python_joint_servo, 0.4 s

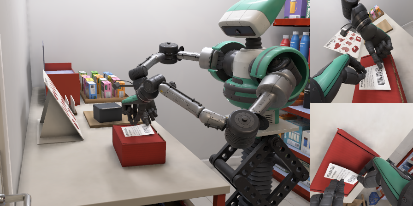R joints 103 43 -106 100 117 -66 147, 455 -34 990, -3 86 -50, -22 -50 -84, 0, tips 16 42 124, 17 51 125, 6 45 63, -10 43 56, -22 42 51. L joints 56 31 -47 99 73 -66 -17, 515 0 1012, 8 -19 -98, -40 89 -20, 0, tips 15 -42 124, 24 -50 125, 6 -50 125, -10 -42 60, -21 -41 54. Torso joints 293. Base. Camera 773 1298 1379, -25 -94 -22, -97 25 1
right.servo_j([1.797, 0.747, -1.855, 1.747, 2.039, -1.149, 2.560])
right.gripper.move(0.000)
right.move_thumb(0.016, 0.042, 0.124)
right.move_index(0.017, 0.051, 0.125)
right.move_middle(0.006, 0.045, 0.063)
right.move_ring(-0.010, 0.043, 0.056)
right.move_little(-0.022, 0.042, 0.051)
left.servo_j([0.982, 0.541, -0.817, 1.730, 1.272, -1.151, -0.289])
left.gripper.move(0.000)
left.move_thumb(0.015, -0.042, 0.124)
left.move_index(0.024, -0.050, 0.125)
left.move_middle(0.006, -0.050, 0.125)
left.move_ring(-0.010, -0.042, 0.060)
left.move_little(-0.021, -0.041, 0.054)
torso.move(0.293)
base.move(0.000, 0.000, 0.000)

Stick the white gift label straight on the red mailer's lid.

right.servo_j([1.796, 0.748, -1.855, 1.747, 2.040, -1.149, 2.559])
right.move_thumb(0.020, 0.062, 0.115)
right.move_index(0.020, 0.033, 0.116)
right.move_ring(-0.010, 0.044, 0.055)
right.move_little(-0.021, 0.041, 0.052)
left.servo_j([0.980, 0.536, -0.821, 1.730, 1.262, -1.144, -0.284])
left.move_thumb(0.016, -0.045, 0.123)
left.move_index(0.024, -0.048, 0.125)
left.move_middle(0.006, -0.049, 0.125)
